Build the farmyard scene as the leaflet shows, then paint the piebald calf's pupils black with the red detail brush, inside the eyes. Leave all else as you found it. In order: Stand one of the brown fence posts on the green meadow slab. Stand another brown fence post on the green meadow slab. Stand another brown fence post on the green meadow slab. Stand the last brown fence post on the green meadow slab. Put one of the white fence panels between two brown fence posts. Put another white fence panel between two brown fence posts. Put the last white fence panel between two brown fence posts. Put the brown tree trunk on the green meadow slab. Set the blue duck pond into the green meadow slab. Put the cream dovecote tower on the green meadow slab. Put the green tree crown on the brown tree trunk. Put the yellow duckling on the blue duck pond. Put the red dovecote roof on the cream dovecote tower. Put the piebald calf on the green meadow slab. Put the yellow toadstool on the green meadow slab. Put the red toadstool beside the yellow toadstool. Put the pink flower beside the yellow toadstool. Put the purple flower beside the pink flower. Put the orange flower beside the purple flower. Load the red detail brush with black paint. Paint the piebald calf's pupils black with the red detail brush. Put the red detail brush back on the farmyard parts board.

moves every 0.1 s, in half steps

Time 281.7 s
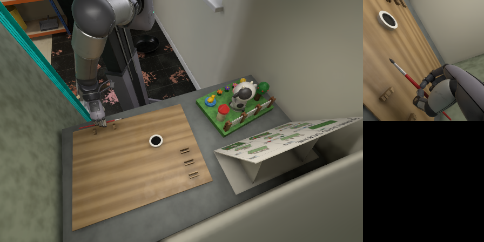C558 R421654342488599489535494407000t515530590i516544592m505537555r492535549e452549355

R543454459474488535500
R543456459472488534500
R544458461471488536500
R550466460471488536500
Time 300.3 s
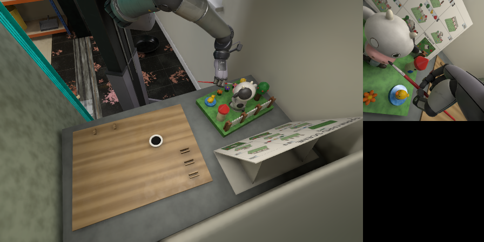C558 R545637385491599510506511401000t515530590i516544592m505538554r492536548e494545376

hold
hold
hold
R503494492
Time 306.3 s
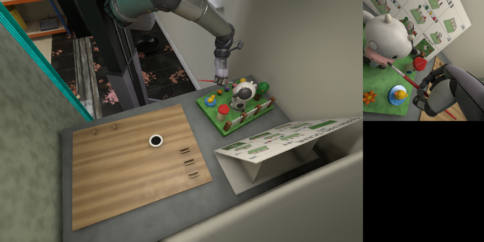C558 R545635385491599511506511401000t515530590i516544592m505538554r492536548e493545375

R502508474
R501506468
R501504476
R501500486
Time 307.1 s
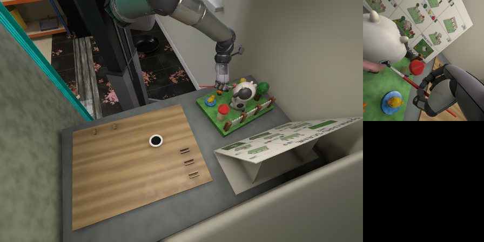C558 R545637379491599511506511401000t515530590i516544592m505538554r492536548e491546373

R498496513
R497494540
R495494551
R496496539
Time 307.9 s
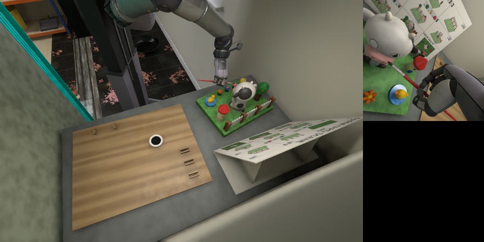C558 R544636385491599511506511401000t515530590i516544592m505538554r492536548e493545376

R465468474488490513500
R444472458480484520500
R431488449477480525500
R426502442475478527500
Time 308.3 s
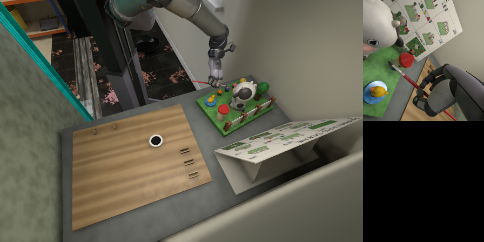C558 R534632377479598498516501401000t515530590i516544592m505538554r492536548e489542374

R422506440474478528500
R422506440473478530500
R422504440473480530500
R421502442475480531500
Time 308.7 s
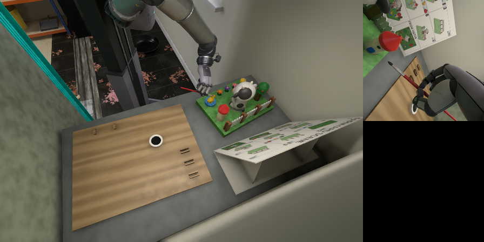C558 R520633366463591479529490405000t515530590i516544592m505538554r492536548e485540372

R422502440476480532500
R422502440477480535500
R422502440477482535500
R422502440478482536500
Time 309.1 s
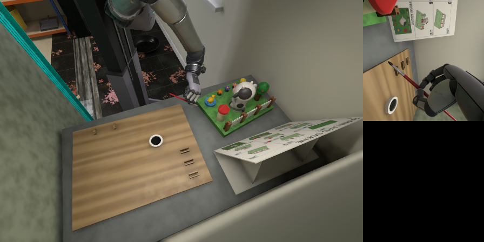C558 R508634356451580465541485410000t515530590i516544592m505538554r492536548e483538372

R422504440478482536500e496504495
R422508440480484537500e504510495
R422514440481486536500
R424520441481486538500
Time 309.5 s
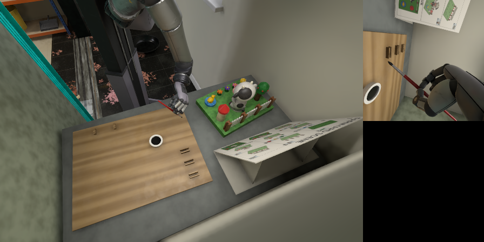C558 R494635344439562451553486417000t515530590i516544592m505538554r492536548e483540371

R426526442481486538500
R424530441481488538500
R426534442481488538500
R432544447484490535500
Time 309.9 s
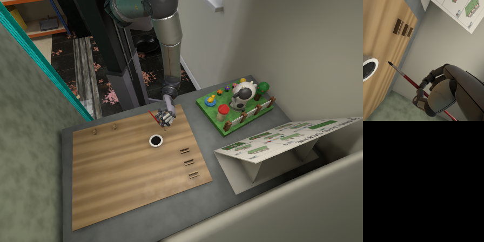C558 R479640332431538439563491423000t515530590i516544592m505538554r492536548e489548370

R442550454487490530500e522582481
R461538471491494518500
R480520487496498509500
hold
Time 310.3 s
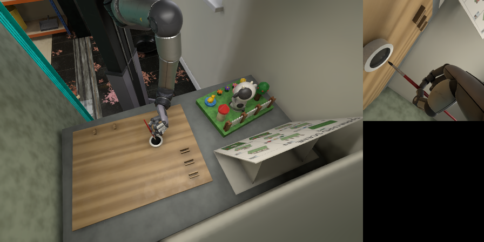C558 R472646327429527435566495425000t515530590i516544592m505538554r492536548e492559368

hold
hold
hold
R499510504
R500520507
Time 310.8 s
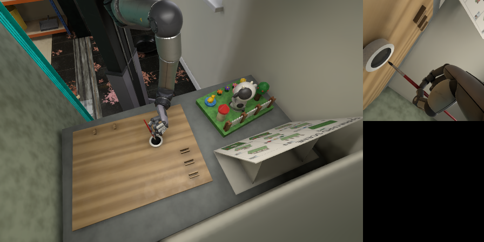C558 R472646327429527435566495425000t515530590i516544592m505538554r492536548e492559368

R500522507
R501518506
hold
R499504502
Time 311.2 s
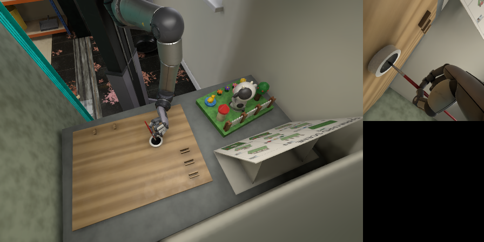C558 R472650328429527435566495425000t515530590i516544592m505538554r492536548e493563368

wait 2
R500500503
hold
R500500503
hold
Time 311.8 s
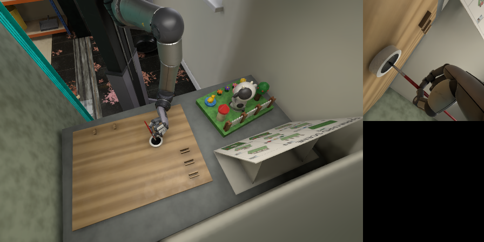C558 R472650328429527435566495425000t515530590i516544592m505538554r492536548e493563367

hold
R512468511502500494500
R525440521505502486500
R543434539511506476500
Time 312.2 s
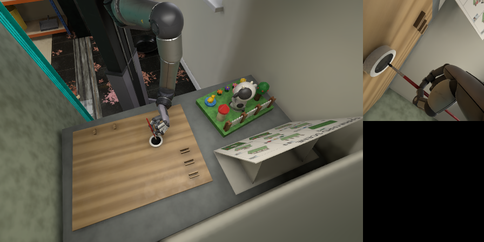C558 R474646329430531436566494425000t515530590i516544592m505538554r492536548e492558368

R558450556515508466500
R571466562517510460500e466438505
R574474565519510457500
R574478565519512457500
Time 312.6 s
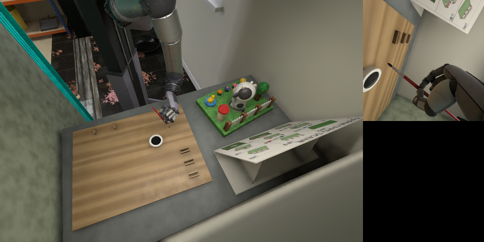C558 R486640339436552443560487421000t515530590i516544592m505538554r492536548e487546370

R573480566521512458500
R574486565520512460500
R574490565521514461500
R574492565521516461500
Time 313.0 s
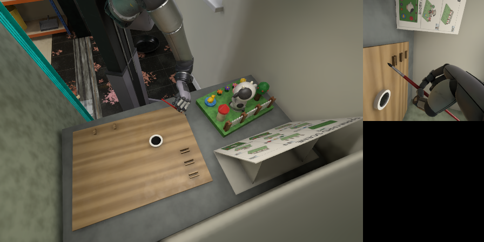C558 R499638351448573455550484415000t515530590i516544592m505538554r492536548e483542370

R576494566524516461500
R576494566526516462500e494508491
R576496566526518465500
R574496565526520465500
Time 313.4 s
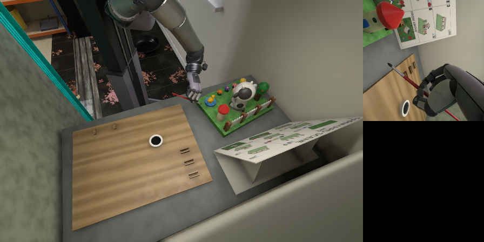C558 R513638362463588472537487408000t515530590i516544592m505538554r492536548e483542369

R573496566526520465500t499504498
R573496566526518465500
R573496566526518465500
R574498565528518466500
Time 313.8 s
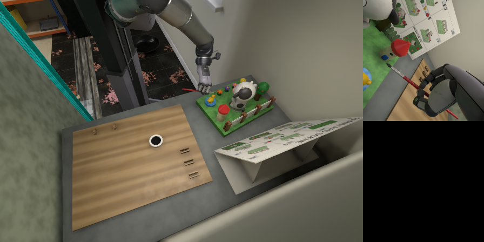C558 R527638374480598490524495403000t514530590i516544592m505538554r492536548e485544370

R575498563529520467500
R577500554528518469500
R574502545526516472500
R551502528519510482500
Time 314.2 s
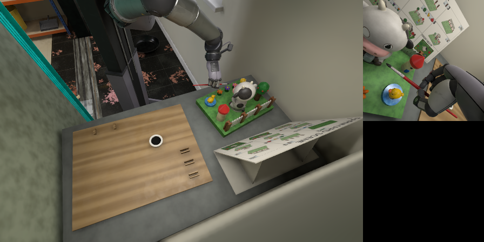C558 R541638384499600508513508401000t514530590i516544592m505538554r492536548e489546371

R526500515
R508498506502502497500
hold
hold
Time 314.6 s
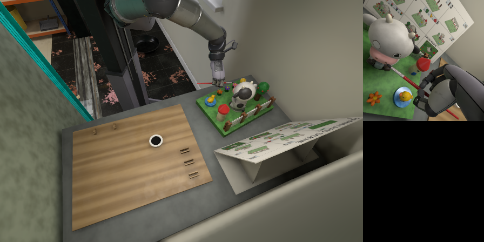C558 R544638386503599512511511401000t514530590i516544592m505538554r492536548e489547371

hold
R503496482
R508492466
R508494459
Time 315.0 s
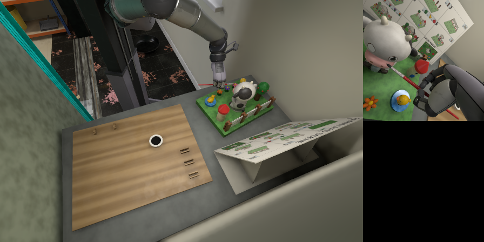C558 R545637382503599512511511401000t514530590i516544592m505538554r492536548e488547370

R506496465
R503500480
R502500491
R500498497
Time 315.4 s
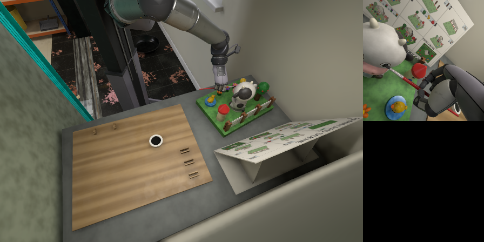C558 R546637378503599512511511401000t514530590i516544592m505538554r492536548e487548369

R498498499
hold
R499498504t502504498
R497496528
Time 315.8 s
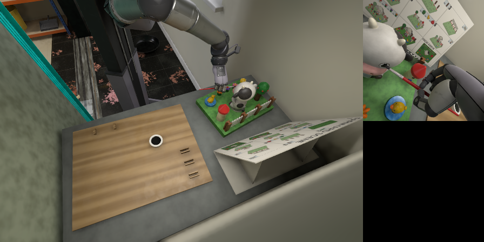C558 R546637378503599512511511401000t514530590i516544592m505538554r492536548e487548368

R493494550
R493494547
hold
hold
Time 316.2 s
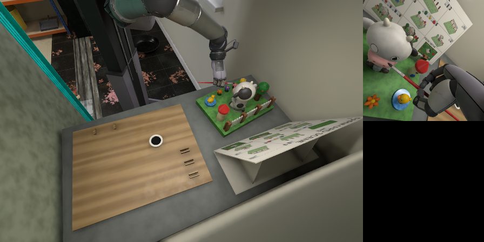C558 R545637385503599511511511401000t515530590i516544592m505538554r492536548e489546371

hold
hold
R499498504
R498492513500506500500
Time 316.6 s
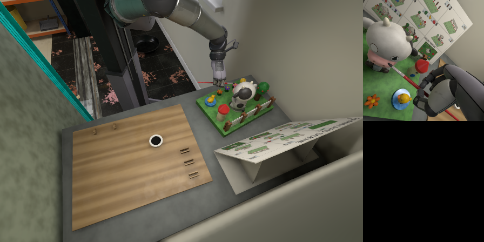C558 R545637385503599512511511401000t515530590i516544592m505538554r492536548e489546371

R493484530500516500500
R501476543498528499500
R517472545497536498500
R531474545497542498500
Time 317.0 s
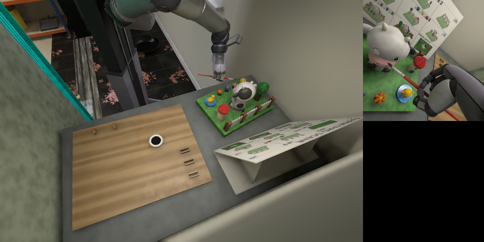C558 R546633391506599510494510401000t515530590i516544592m505538554r492536548e492545375

R538482546497546498500
R539490549500548497500
R537498550500546497500
R535508551501546496500
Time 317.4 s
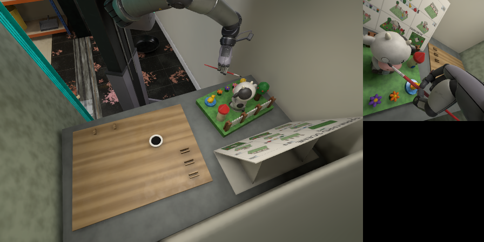C558 R553632399510599507467510406000t515530590i516544592m505538554r492536548e501547384

R533518549499546494500
R530528540499544494500
R530532527501542496500
R523528512501532496500
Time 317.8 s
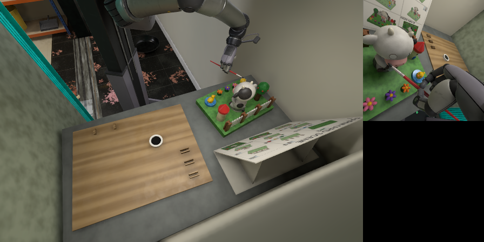C558 R559636405514599504443511418000t515530590i516544592m505538554r492536548e508553392

hold
R503506502501508498500
hold
hold
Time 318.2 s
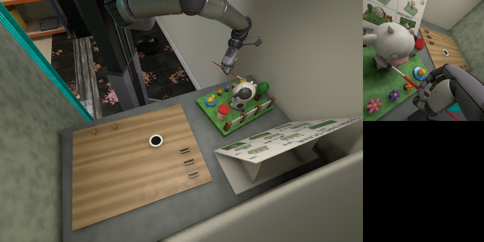C558 R560638405515599503439512422000t515530590i516544592m505538554r492536548e510556394

hold
R494498488
R489498474
R485498469
R483500472
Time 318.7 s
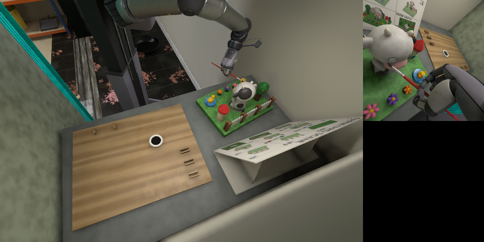C558 R559638401515599504439512422000t515530590i516544592m505538554r492536548e509555391

R485500484
hold
R496498499
R494498501
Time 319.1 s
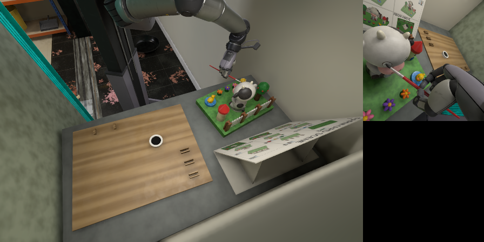C558 R557638399515599504439512422000t515530590i516544592m505538554r492536548e507554389

hold
R494498501
R494498501
R494498501
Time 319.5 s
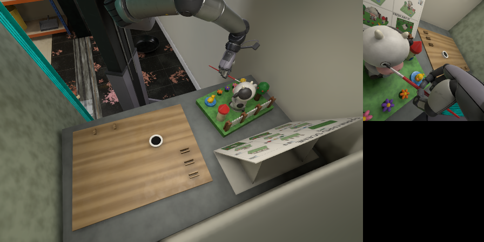C558 R557638399515599504439512422000t515530590i516544592m505538554r492536548e507554389

R494498501
R498498503
R510496520
R524494535
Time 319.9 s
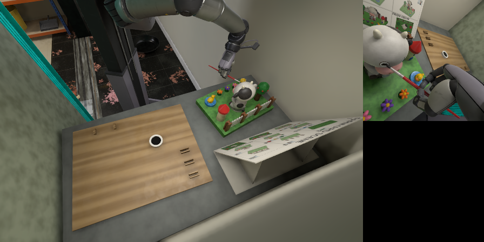C558 R556638399515599504439512422000t515530590i516544592m505538554r492536548e507554389

R522494534
hold
hold
R499498502
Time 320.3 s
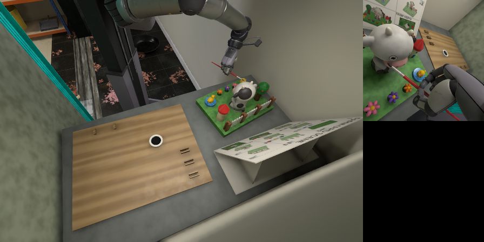C558 R560638404515599503439512422000t515530590i516544592m505538554r492536548e509555392

hold
hold
R496504495
R491508486
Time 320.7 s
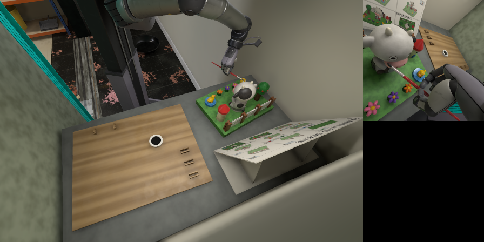C558 R560638403515599504439512422000t515530590i516544592m505538554r492536548e509555392

R485510479
R484506478
R486502485
hold
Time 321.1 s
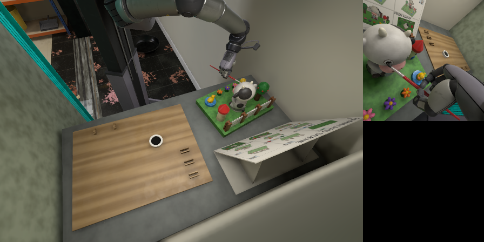C558 R558639400515599504439512422000t515530590i516544592m505538554r492536548e508555389

R494498498
R494498501
R494498501
R494498501
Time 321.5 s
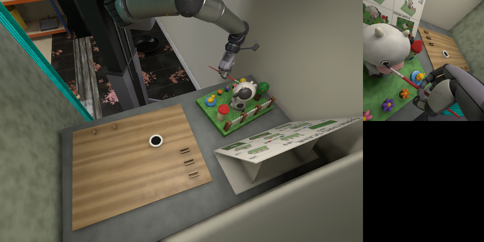C558 R557639399515599504439512422000t515530590i516544592m505538554r492536548e507555389

R494498501
R494498501
R494498501
R498498503
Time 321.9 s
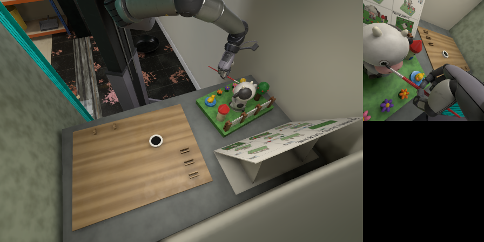C558 R556639399515599504439512422000t515530590i516544592m505538554r492536548e507554388

R512496521
R525494536
R524494535
hold
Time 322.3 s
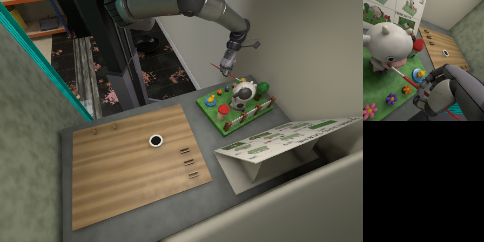C558 R558639402515599504439512422000t515530590i516544592m505538554r492536548e509555392

hold
hold
hold
hold
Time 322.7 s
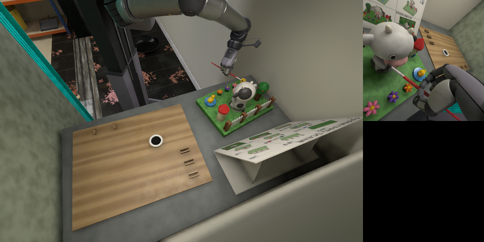C558 R559639404515599504439512422000t515530590i516544592m505538554r492536548e510556392

R492496491
R484494481
R479494475
R478498476
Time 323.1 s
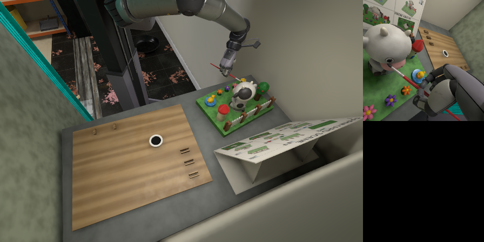C558 R558638402515599504439512422000t515530590i516544592m505538554r492536548e508554390

R484500485
R492500494
hold
R497498500
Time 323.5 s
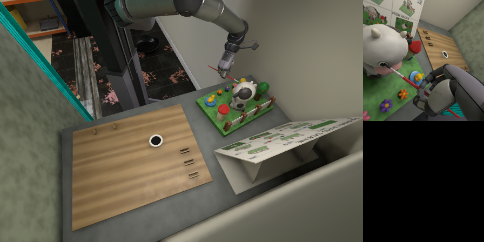C558 R556638399515599504439512422000t515530590i516544592m505538554r492536548e507554388

hold
R499498504
R513496520
R525494536t501503499
R524494535
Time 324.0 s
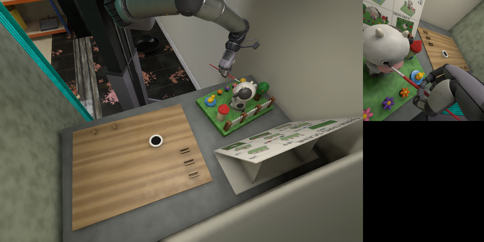C558 R557638401515599504439512422000t515530590i516544592m505538554r492536548e508554390

hold
hold
hold
hold
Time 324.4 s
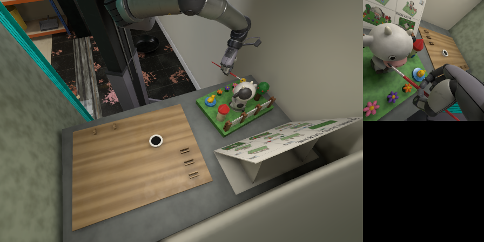C558 R559638404515599504439512422000t515530590i516544592m505538554r492536548e509555392

hold
Re501492508
Re504476528
Re504460548
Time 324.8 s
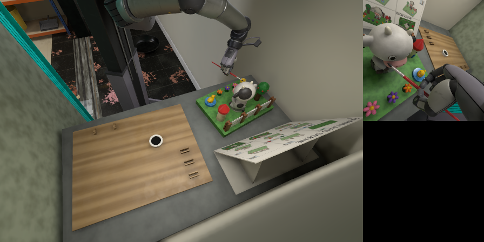C558 R559638403515599504439512422000t515530590i516544592m505538554r492536548e509554394

Re505456561
Re504460565
Re503464570
Re503472567
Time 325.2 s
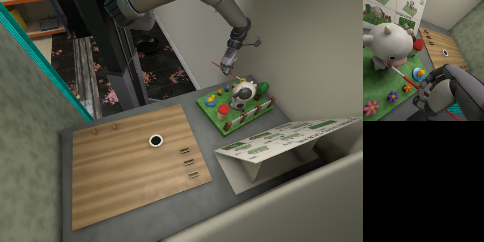C558 R559638404515599504439512422000t515530590i516544592m505538554r492536548e510546405

hold
hold
hold
hold
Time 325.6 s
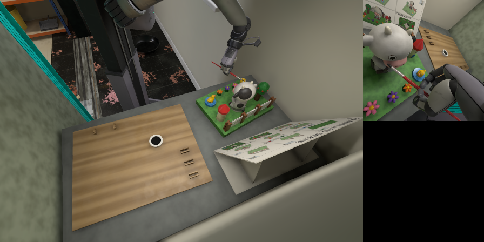C558 R559638404515599504439512422000t515530590i516543591m505538554r492536548e510544410

hold
hold
R499474502
R499450502
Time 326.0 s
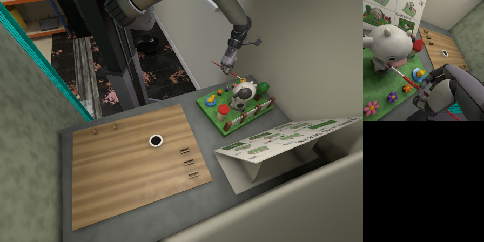C558 R559636404515599503439512422000t515530590i516543591m505538554r492536548e510544410

R499430502e478460503
R498432503
R498450503
hold
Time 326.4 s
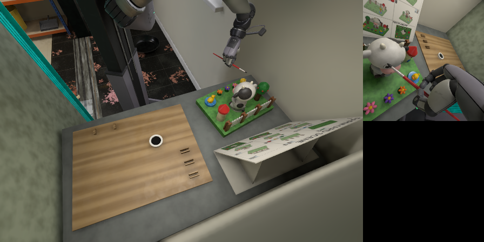C558 R559625404515599503439512422000t515530590i516543591m505538554r492536548e506537410

hold
hold
Rt501505499
hold
